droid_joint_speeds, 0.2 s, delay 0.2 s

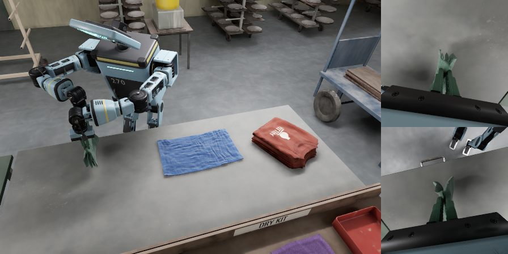R joints 104 34 -90 114 87 -89 46, 414 -114 994, 1 1 -100, -56 83 1, 8. L joints 104 0 -88 55 87 -90 -92, 572 -9 993, 0 0 -100, 56 -83 0, 8. Torso joints 477. Base. Camera 1360 771 2004, -73 -19 -66, -28 96 3

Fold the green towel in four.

[0.03, 0.02, -0.05, -0.02, -0.02, 0.01, -0.05, 0.93, -0.01, -0.04, 0.01, -0.06, -0.02, 0.06, 0.02, 0.94, 0.001, 0.000, 0.000, 0.00]
